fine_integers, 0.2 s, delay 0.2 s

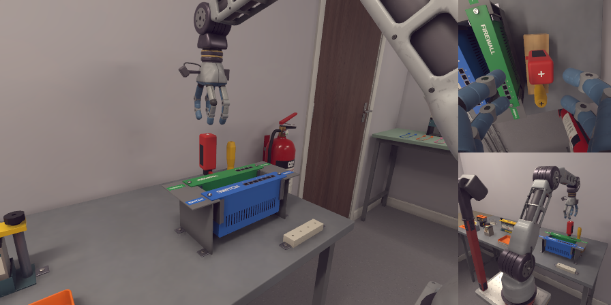R 932 -3 280, 4 -1 -100, 98 -18 4, 65, tips 19 -40 146, 18 40 146, -18 41 146, -18 -40 147. Base. Camera 336 412 377, 74 -61 -27, -63 -78 3
93152,-297,27962,23964,19882,376,6490,1882,-4044,14618,1842,4046,14618,-1842,4061,14616,-1842,-4010,14651,0,0,0

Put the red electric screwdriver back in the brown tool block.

84487,-320,34023,22678,18965,3003,9445,1883,-5642,14624,1842,5698,14627,-1842,5717,14625,-1842,-5634,14663,5,-16,0
